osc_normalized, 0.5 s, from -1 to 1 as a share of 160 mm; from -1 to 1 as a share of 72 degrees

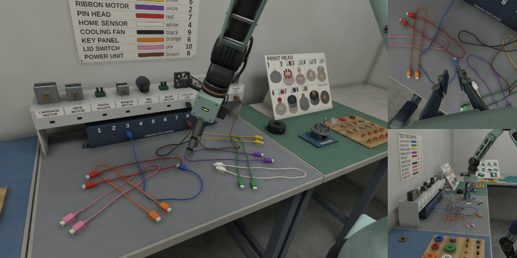R 499 -102 897, 21 14 -97, 56 -83 0, 25. Base. Camera 86 258 1263, 66 -58 -49, -63 -77 6

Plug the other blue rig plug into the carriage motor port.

[0.047, 0.006, -0.076, 0.026, -0.041, -0.045, 0.64, 0.000, 0.000, 0.000]
